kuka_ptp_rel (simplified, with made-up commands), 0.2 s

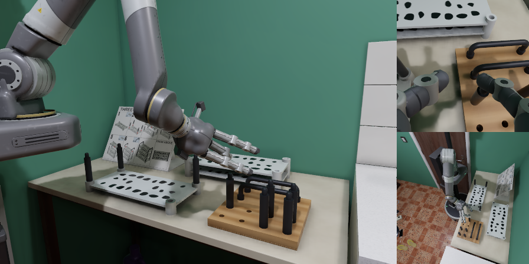R joints 41 34 -17 137 93 66 -95, 468 -277 179, 78 7 -62, 12 -99 4, 35, tips 0 -30 176, 30 124 157, 0 28 178, -30 122 159. Torso joints 880. Camera -94 -797 410, 67 71 -20, 72 -69 -2

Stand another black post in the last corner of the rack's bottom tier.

PTP_REL {A1 2.81, A2 2.37, A3 -1.25, A4 -2.90, A5 -0.46, A6 0.22, A7 2.81}
GRIP(35.4)
